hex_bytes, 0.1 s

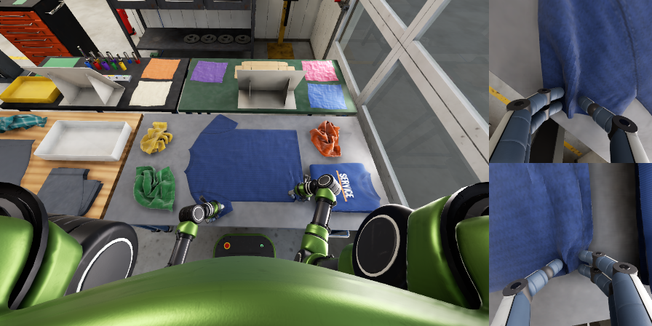R 285 905 271, 0 100 1, 98 0 -20, 22, tips 0 -20 145, 12 20 146, -12 18 147. L -149 905 180, 0 100 1, 78 0 62, 21, tips 0 20 145, 12 -18 146, -12 -19 146. Base. Head 0 62. Camera 1723, 0 88 47, 100 0 0

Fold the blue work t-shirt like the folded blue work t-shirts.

8007EE7FA800800800E398008117FF8007F28068007EE8007FD80D807800800800E5A8007EE7FF80081180080080F806800800800800800
